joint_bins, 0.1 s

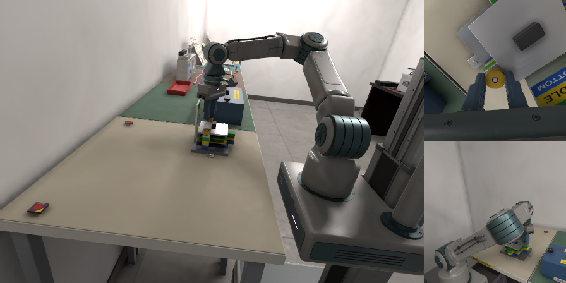R joints -91 -59 -88 112 -60 81 -127, 441 -228 83, 0 0 -100, 53 85 0, 25. Torso joints 456. Camera 402 645 393, 2 -90 -43, -99 -7 10

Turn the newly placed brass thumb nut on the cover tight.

128 136 122 128 134 121 167 45 128
